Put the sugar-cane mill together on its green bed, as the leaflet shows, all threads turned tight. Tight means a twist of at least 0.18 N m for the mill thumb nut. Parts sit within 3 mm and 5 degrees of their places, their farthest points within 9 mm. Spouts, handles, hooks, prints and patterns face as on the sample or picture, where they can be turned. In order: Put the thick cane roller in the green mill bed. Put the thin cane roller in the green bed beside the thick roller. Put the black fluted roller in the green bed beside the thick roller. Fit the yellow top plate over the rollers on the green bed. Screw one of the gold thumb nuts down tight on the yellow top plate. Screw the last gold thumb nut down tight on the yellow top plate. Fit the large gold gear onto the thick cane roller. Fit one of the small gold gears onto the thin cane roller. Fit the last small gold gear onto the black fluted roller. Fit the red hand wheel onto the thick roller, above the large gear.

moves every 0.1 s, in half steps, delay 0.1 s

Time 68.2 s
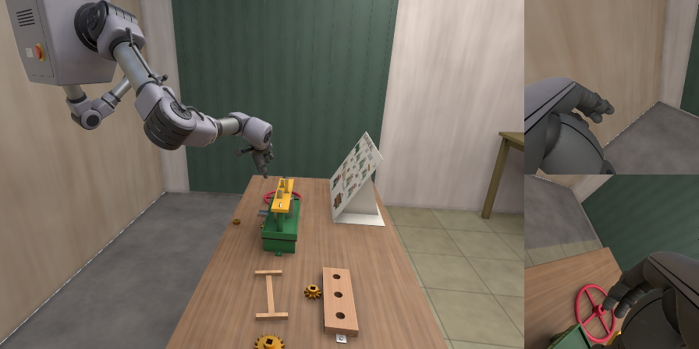C521 R498603520528595515477491597038t515520624i523573626m505574626r489540566l473538560e444539427 L362566665523586545581509442096t515512623i526395624m505394625r484394622l460398603e311564585

R484512480503518494500
R473520471506524492500
R470524465505530490500
R467524465503532489500
R467524465505534487500
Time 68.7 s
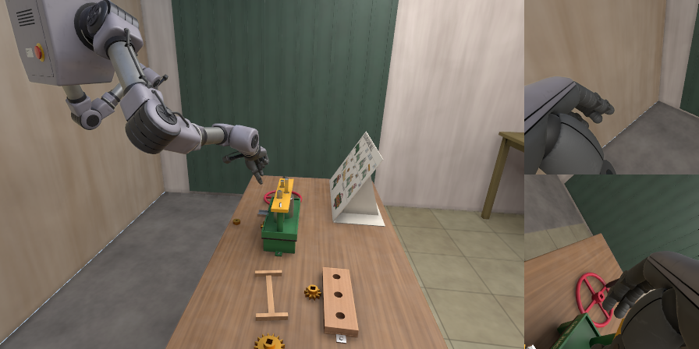C521 R493607514535593512494489599038t515520624i523573626m505574626r489540566l473538560e434541421 L362566665523586545581509442096t515512623i526395624m505394625r484394622l460398603e311564585

R467526465503532486500
R467528465502532484500
R470526465500534486500
R470528465499534487500
R473530468499532487500
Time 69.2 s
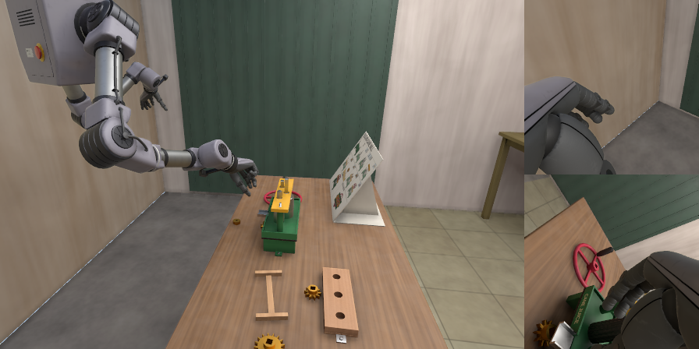C521 R484614504548588501524486596038t515520624i523573626m505574626r489540566l473538560e408549421 L362566665523586545581509442096t515512623i526395624m505394625r484394622l460398603e311564585

R471532469499532487500
R471534472499532487500
R474534475499532487500
R477534475498532486500
R477536475496534487500
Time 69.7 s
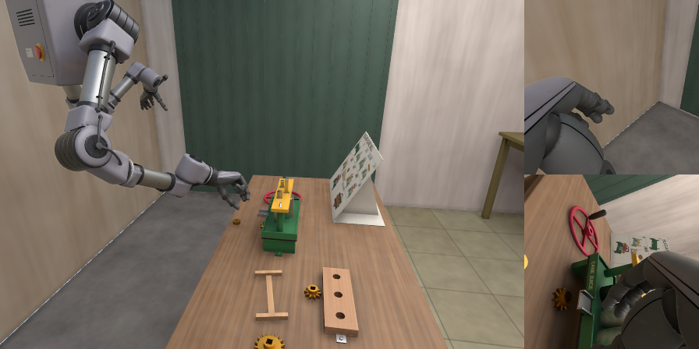C521 R477622495555582484550483585038t515520624i523573626m505574626r489540566l473538560e393553425 L362566665523586545581509442096t515512623i526395624m505394625r484394622l460398603e311564585

R478542477498530489500
R481550480497524491500
R486552483499514496500
R493546490
R497528494
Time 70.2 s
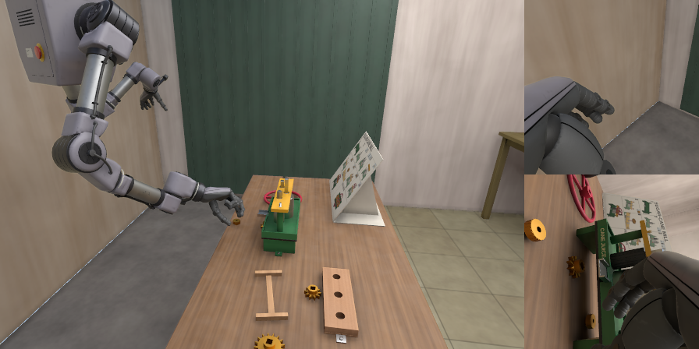C521 R471635489557576469567479571038t515520624i523573626m505574626r489540566l473538560e386558433 L362566665523586545581509442096t515512623i526395624m505394625r484394622l460398603e311564585

hold
hold
hold
R500490514501496504500
R500482530503492509500
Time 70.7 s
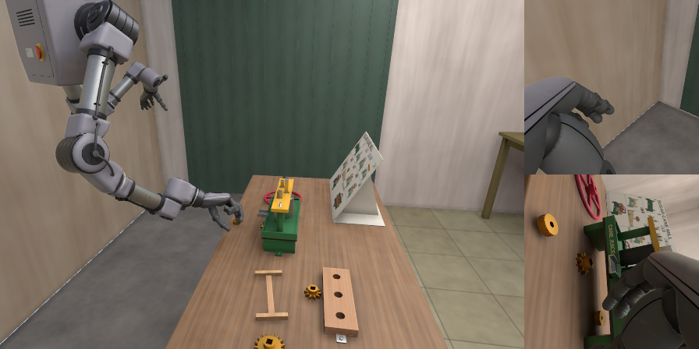C521 R471638488557576469567479571038t515520624i523573626m505574626r489540566l473538560e387559434 L362566665523586545581509442096t515512623i526395624m505394625r484394622l460398603e311564585

R502480540507484516500
R501484542509478522500
R504488540508476523500
R503490541508478523500
R503492538508480520500
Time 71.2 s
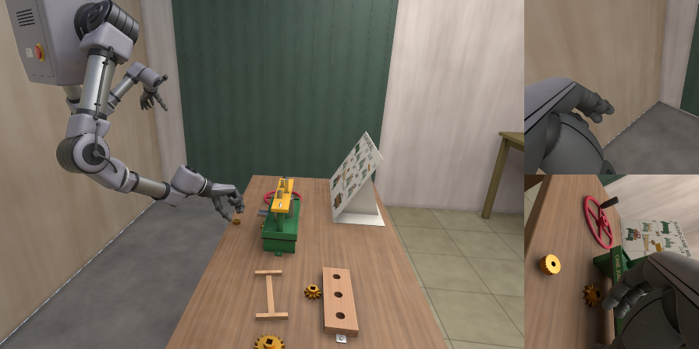C521 R471634499546587483557485581038t515520624i523573626m505574626r489540566l473538560e387559434 L362566665523586545581509442096t515512623i526395624m505394625r484394622l460398603e311564585

R503494535505480520500
R502496537504478521500
R500498544503476524500
R501502545503474527500
R503504547502474528500
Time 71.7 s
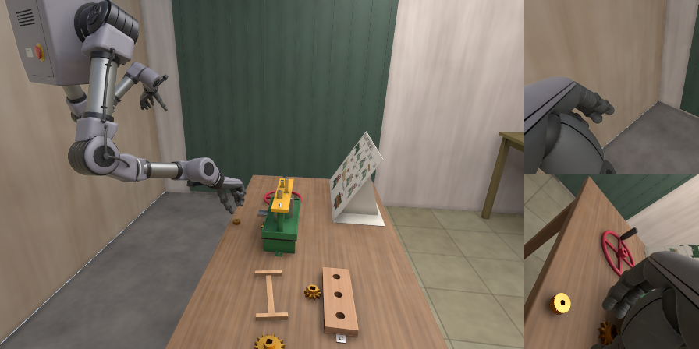C521 R471633511530595496542491591038t515520624i523573626m505574626r489540566l473538560e391562439 L362566665523586545581509442096t515512623i526395624m505394625r484394622l460398603e311564585

R504510545500474530500
R503520538499474528500
R503528530499476525500
R504530519499480523500
R503524509499488517500
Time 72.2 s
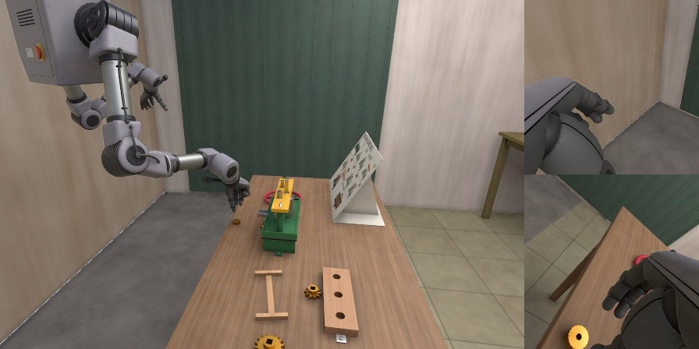C521 R471638521508600500522498598038t515520624i523573626m505574626r489540566l473538560e408565445 L362566665523586545581509442096t515512623i526395624m505394625r484394622l460398603e311564585

R500514500500494508500
hold
hold
R500500500
R501504501
R500522500
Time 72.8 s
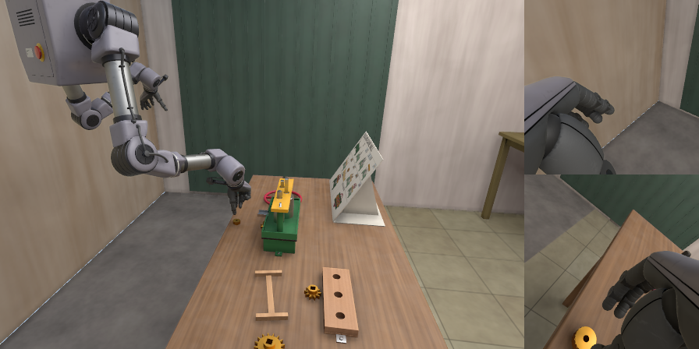C521 R471641522500600500516500599038t515520624i523573626m505574626r489540566l473538560e413565447 L362566665523586545581509442096t515512623i526395624m505394625r484394622l460398603e311564585

R500538500
R500544500
R500544500t500502500i500497500m500497500
R500540500t500505500i499494500m500494500
R499532501t500505500i499494500
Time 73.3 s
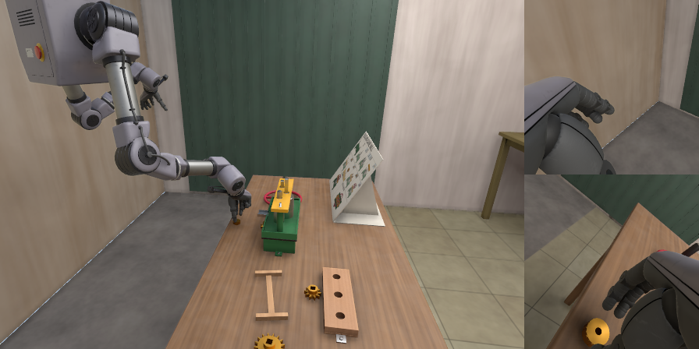C521 R471649522500600500516500599038t515521624i523573626m505574626r489540566l473538560e413567453 L362566665523586545581509442096t515512623i526395624m505394625r484394622l460398603e311564585

R500518500t500505500i499494500m500494500
Rt500504500i499494500m500494500
Rt500499500i499494500m500494500
Ri500499500m500494500
Rt500506499i500496499m500498499
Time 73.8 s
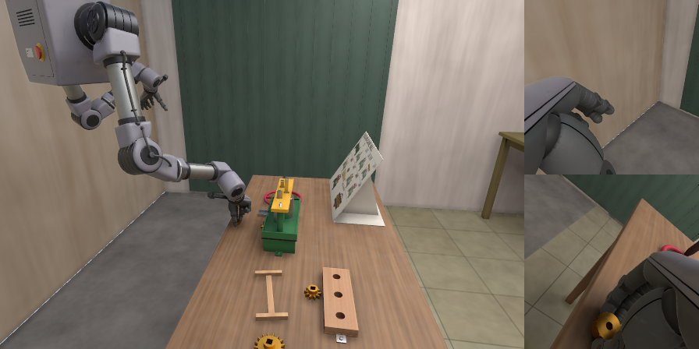C521 R471655522500600500516500599024t515525625i522564626m505564626r489540566l473538560e413567455 L362566665523586545581509442096t515512623i526395624m505394625r484394622l460398603e311564585

Rt501514497i500495498m500498498r500500497l500500498
Rt501514497
Rt501512497m500496498r500500497l500500497
Ri499494498r500500497
Ri499493498m500495498r500500497l500500498
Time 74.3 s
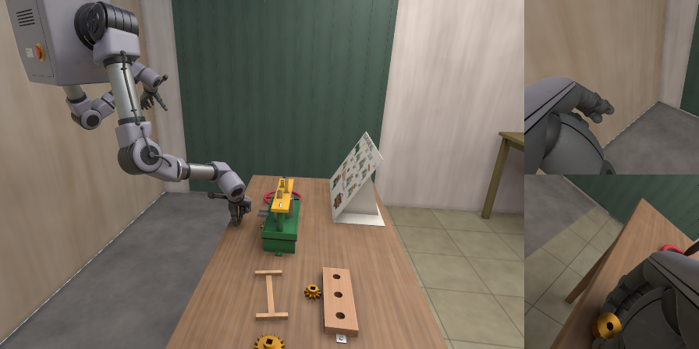C521 R471655522500600500516500599022t515527624i522564626m505564626r489540563l473538557e413567455 L362566665523586545581509442096t515512623i526395624m505394625r484394622l460398603e311564585

R500496500r500500497l500500498
R500480500r500501497l500500498
R501462501t501511497m500494498l500500498
R504440502t502512497r500501498l500501498
R507424502t502513497i499492498r500501498l500501498
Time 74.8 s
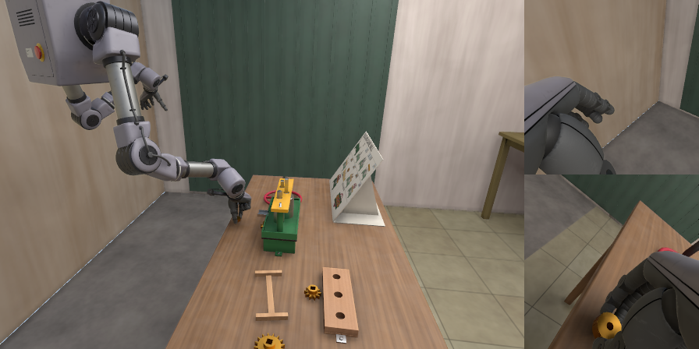C521 R471650522500600500516500599021t515527624i522564626m505564625r488541558l473538554e413567453 L362566665523586545581509442096t515512623i526395624m505394625r484394622l460398603e311564585

R517414503t502514496m500493497l500501498
R527408508r500501499
R539412510r500501499l500501499
R551416513
R565428516
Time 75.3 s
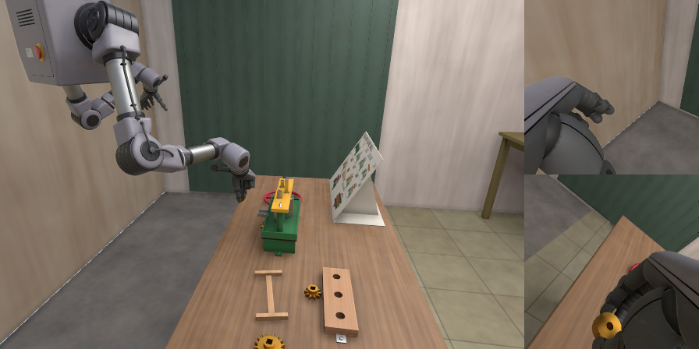C521 R476630523500600500516500599021t515527624i522564626m505563625r488542556l473539552e419562443 L362566665523586545581509442096t515512623i526395624m505394625r484394622l460398603e311563585

R573438519
R580446521
R584454523
R587464523
R587470523
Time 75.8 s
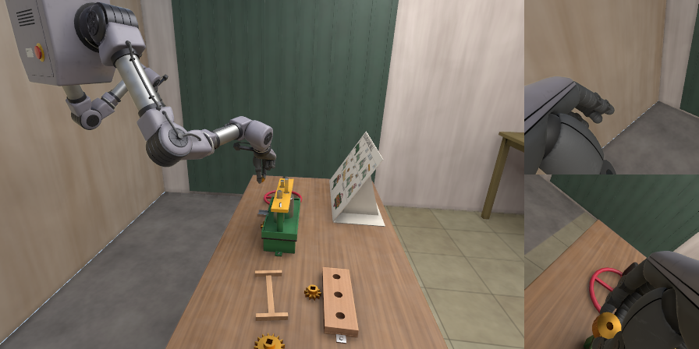C521 R495612528500600500516500599021t515527624i522564626m505563625r488543556l472540551e438556448 L362566665523586545581509442096t515512623i526395624m505394625r484394622l460398603e311564585

R586476521
R577484518
R555502515
R531514509
R511512503
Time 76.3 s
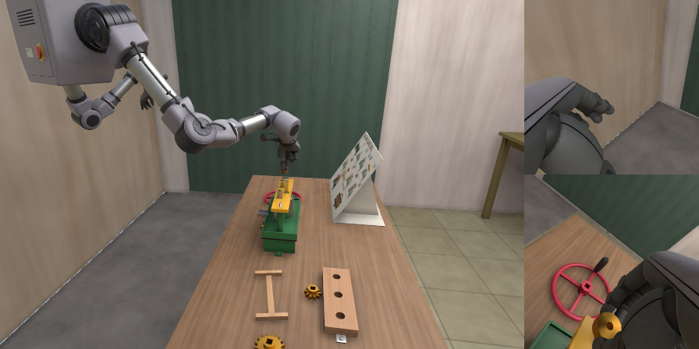C521 R518606534500600500516500599021t515527624i522564626m505563625r488543556l472540551e451553463 L362566665523586545581509442096t515512623i526395624m505394625r484394622l460398603e311564585

R503502500
hold
hold
R500500500
R500502500501500501500
R500506500501500504500
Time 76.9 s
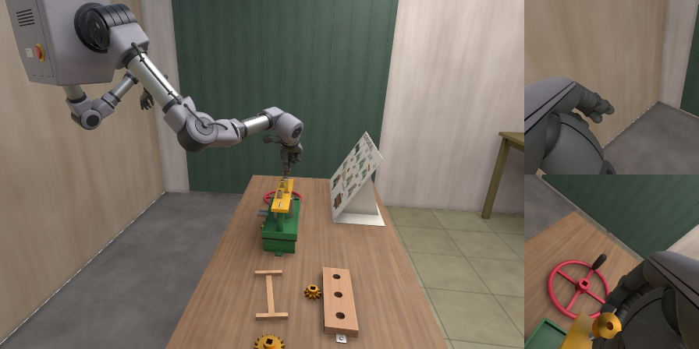C521 R520608534500600500516500599021t515527624i522564626m505563625r488543556l472540551e451553465 L362566665523586545581509442096t515512623i526395624m505394625r484394622l460398603e311564585

R500508500
R501510501
R500512500
R500510500
R500510500
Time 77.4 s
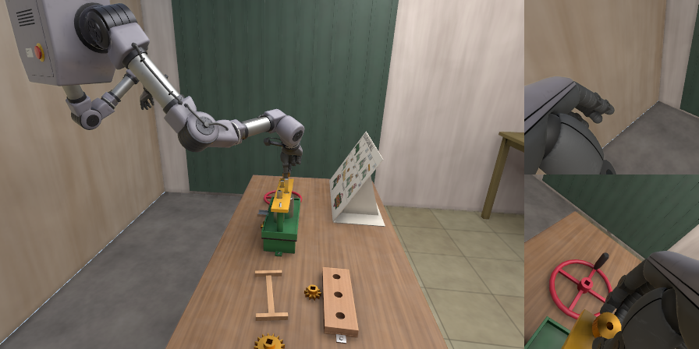C521 R520610534498600501516500599021t515527624i522564626m505563625r488543556l472540551e451553467 L362566665523586545581509442096t515512623i526395624m505394625r484394622l460398603e311564585

R500510500
R500510500
R500510500
R500498500
Rt500514497m500495499l500501500
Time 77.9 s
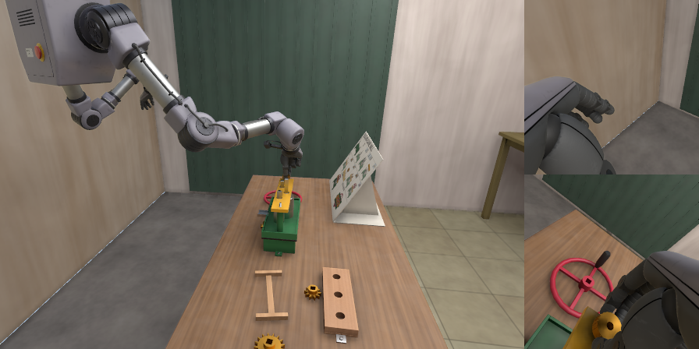C521 R520613534498600501516499599021t516527624i522563626m505563625r488543556l472540551e451554468 L362566665523586545581509442096t515512623i526395624m505394625r484394622l460398603e311563585

hold
hold
hold
hold
R500500500500516500500
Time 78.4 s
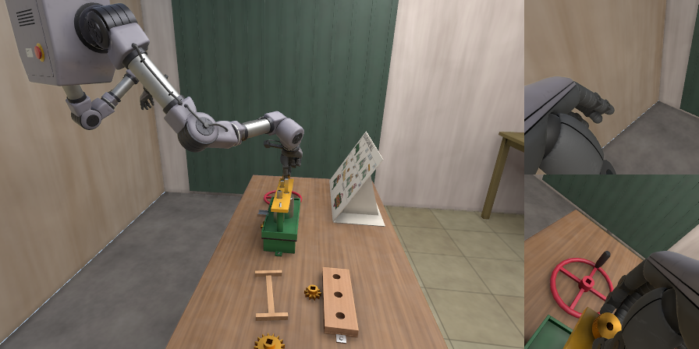C521 R520612534498600501516500599021t515527624i522564626m505563626r488543556l472540551e451554467 L362566665523586545581509442096t515512623i526395624m505394625r484394622l460398603e311564585

R500500500500532500500
R500500500501536499500
R500500500500536500500t501511497i500494498m500495498
R501500499500536500500t501504499i500498499m500498499
R501502499500534500500t501500500i500501500m500501500
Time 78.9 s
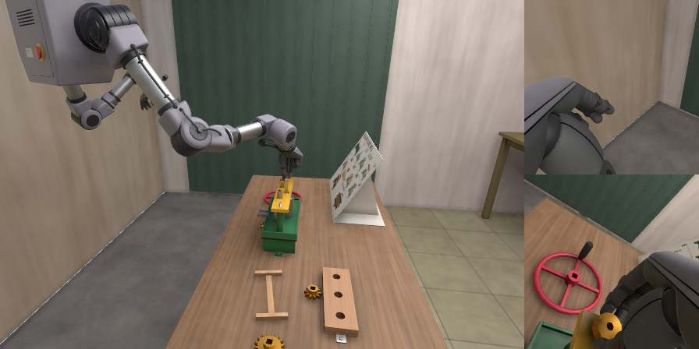C521 R520612534498600501540500591021t514527624i522564626m505564626r488543556l472540551e446557465 L362566665523586545581509442096t515512623i526395624m505394625r484394622l460398603e311564585

R500500500500522500500t500499500
Ri500501500m500501500
Rt500499500i500501500m500501500
Rt500497500i500503500m500503500
Rt500493500i501508500m500507500r500499503l500499502
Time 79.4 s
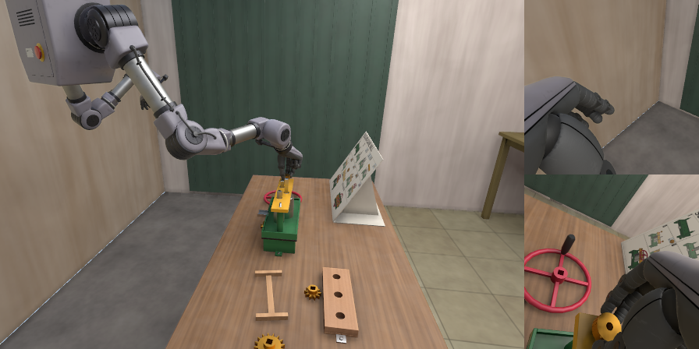C521 R520612534499600502555499584026t514525624i522566626m505566626r488543556l472540551e443559465 L362566665523586545581509442096t515512623i526395624m505394625r484394622l460398603e311564585

R500502503t500492500i501510500m500510500r500499505l500499504
R494502522500494500500t501495500i501507500r500499505l500499504
R492502544500490500500t501499500m500503500r500499505l500499504
R501502548500488500500r500499505l500499504
R513502540499488499500r500499504l500499503
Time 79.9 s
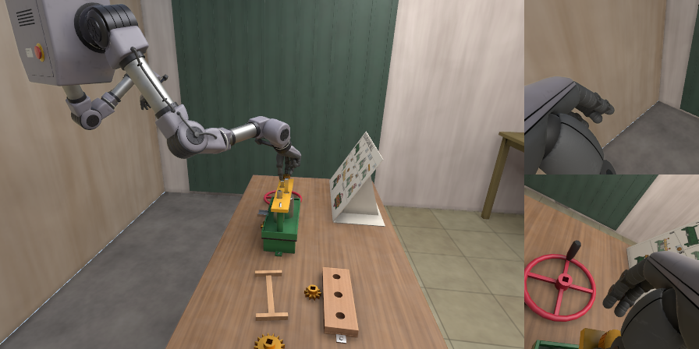C521 R519613540498600501551500586045t515516625i523576626m505576626r489541563l473539557e443559469 L362566665523586545581509442096t515512623i526395624m505394625r484394622l460398603e311564585

R525500526499486499500t499503500l500499502
R531498515501486499500t498504500
R535498497501488499500t496504500
R532500481499488499500t495501500
R517502468499486499500t495497500
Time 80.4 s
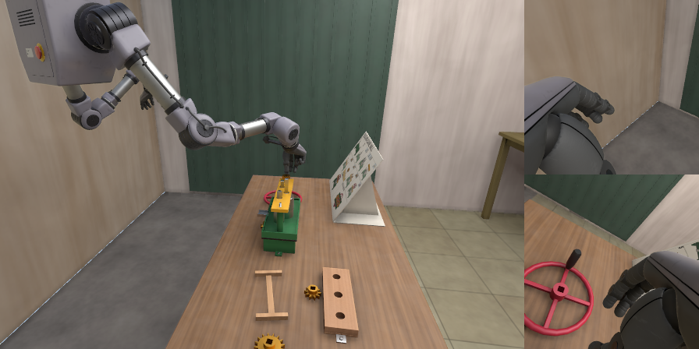C521 R525613545499600502540499591038t517523624i523576626m505575626r489540566l473538559e449556479 L362566666523586545581509442096t515512623i526395624m505394625r484394622l460398603e311564585

R503502462500486500500t497495500
R487504463499486501500t499494500
R474502472500488500500t500494500
R465502486500488500500t501495500
R460502502500486500500t503497500
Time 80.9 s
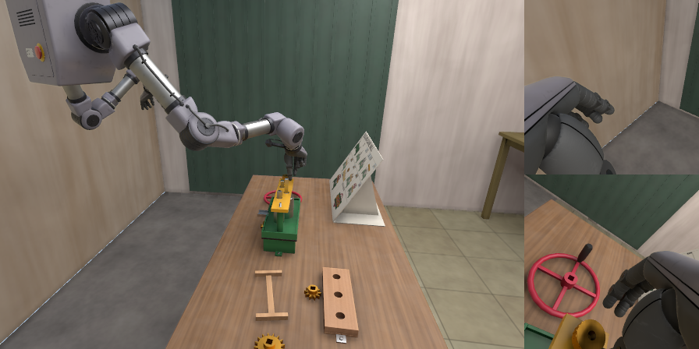C521 R524613537500600501529499596043t511517624i523576626m505575626r489540566l473538559e451554472 L362566665523586545581509442096t515512623i526395624m505394625r484394622l460398603e311564585

R467500520500488500500t503499500
R476500530500488500500t504501500
R492498535501488501500t503504500
R506498536501486501500t502507500
R522498529500486500500t500509500
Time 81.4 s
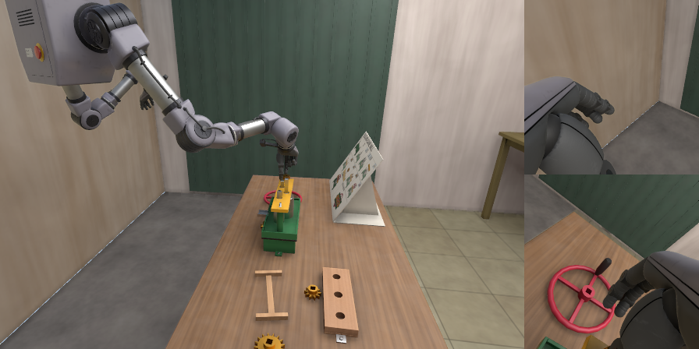C521 R517613543499600501517500599049t518511624i523576626m505575626r489540566l473538559e448556474 L362566665523586545581509442096t515512623i526395624m505394625r484394622l460398603e311564585

R532498517500488497500t498508500
R537496498500488497500t495505500
R532500481500486500500t495500500
R519500468500486500500t495497500
R505502462499488499500t497495500
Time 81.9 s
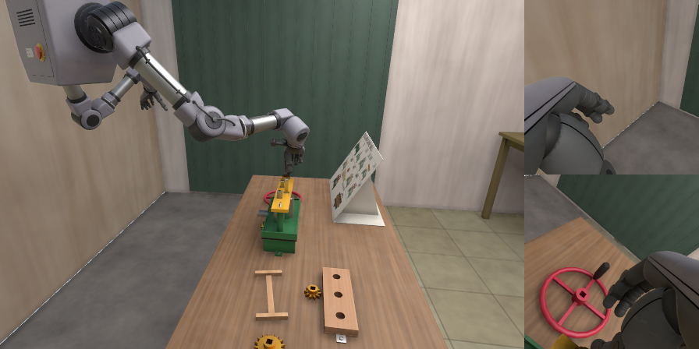C521 R524613544499600501504499600036t515525624i523576626m505575626r489540566l473538559e455551483 L362566666523586545581509442096t515512623i526395624m505394625r484394622l460398603e311564585

R488504464497488500500t499493500
R475502471500486500500t500493501
R465502483500488500500t503494501
R459502500500488500500t505497501
R464502517500488500500t505500500
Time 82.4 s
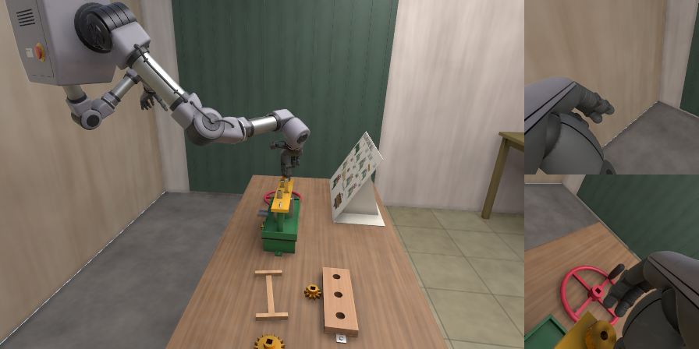C521 R520613537500600500494500600045t511516624i523576626m505575626r489540566l473538559e455552475 L362566665523586545581509442096t515512623i526395624m505394625r484394622l460398603e311563585

R475500529501488501500t504503500
R492498535501488501500t502505500
R509498536500486500500t501507500
R523498528500486500500t498507499
R535496514499488499500t495506499
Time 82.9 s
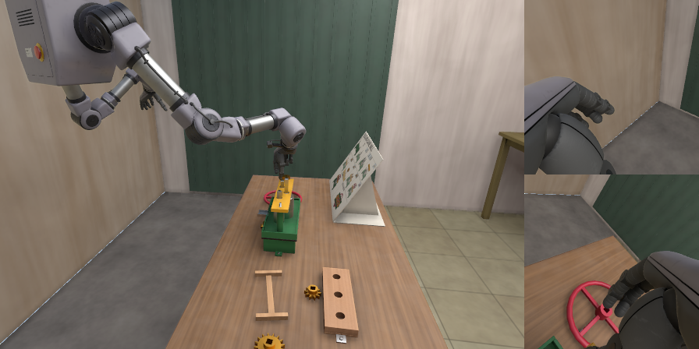C521 R515613545499600500480500598043t521518625i523576626m505575626r489540566l473538559e454552481 L362566665523586545581509442096t515512623i526395624m505394625r484394622l460398603e311564585

R537496496499488499500t493501500
R530500483500488500500t494497500
R519500485500492500500t496495501
R507500493t498493501
Rt500494501
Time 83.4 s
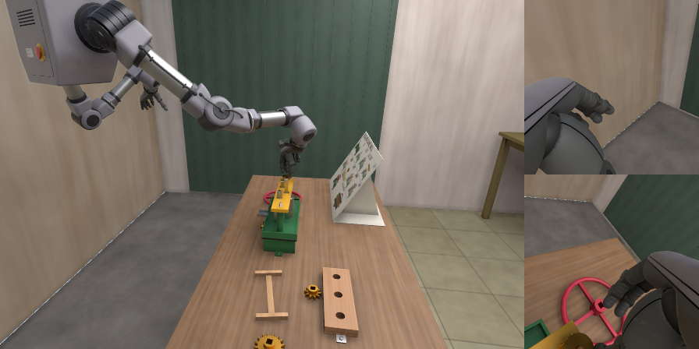C521 R522613544500600500472500596039t513521624i523576626m505575626r489540566l473538559e461545490 L362566665523586545581509442096t515512623i526395624m505394625r484394622l460398603e311564585

hold
R500500497t501496500
R502502484t502496500
R502502470
R493502466
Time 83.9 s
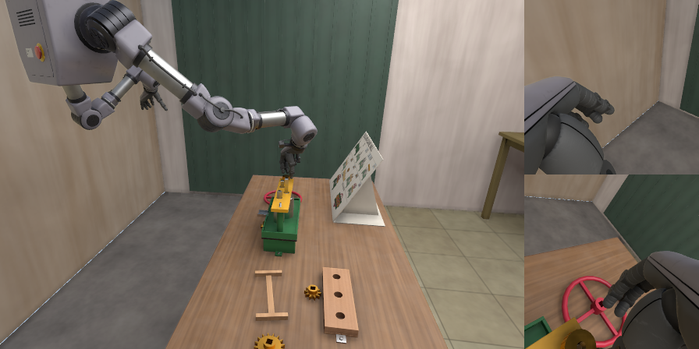C521 R522613542500600500471500596043t513517624i523576626m505575626r489540566l473538559e461545489 L362566666523586545581509442096t515512623i526395624m505394625r484394622l460398603e311564585

R480502472t502498500
R468502486t503500500
R465502500
R470502515t503503500
R478500526t502504500
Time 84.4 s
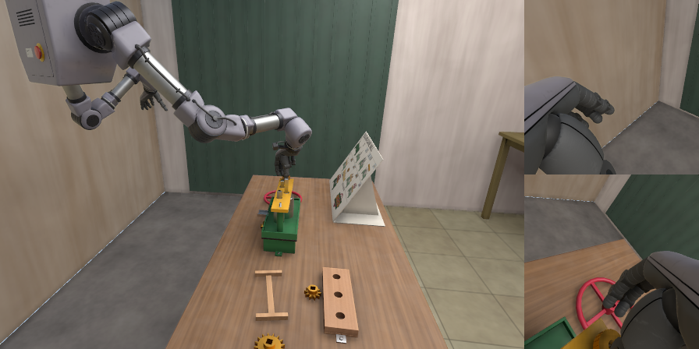C521 R516613537500600500472500596047t515514625i523576626m505575626r489540566l473538559e456550479 L362566665523586545581509442096t515512623i526395624m505394625r484394622l460398603e311563585

R490498534t501506500
R506498536t499507499
R522498532t497506499
R535498520t495503499
R538498503t494500500
